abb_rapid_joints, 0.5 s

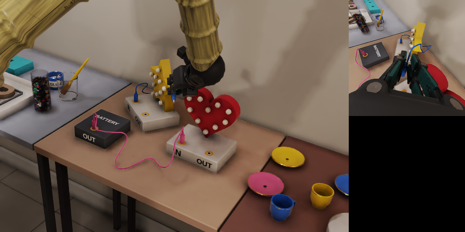R joints 143 33 -13 108 -110 37 -132, 759 -408 213, 55 57 -61, 64 -75 -13, 13. Torso joints 659. Camera -335 -832 819, 80 31 -52, 39 -92 5
MoveAbsJ [143.0,33.1,-13.0,107.8,-109.8,37.3,-132.1], vmax, fine, tool0;
g_MoveTo 13.1;
Set_torso [659.3];

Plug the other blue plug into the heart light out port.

MoveAbsJ [140.3,53.0,-13.7,105.4,-109.0,46.1,-149.4], vmax, fine, tool0;
g_MoveTo 0.2;
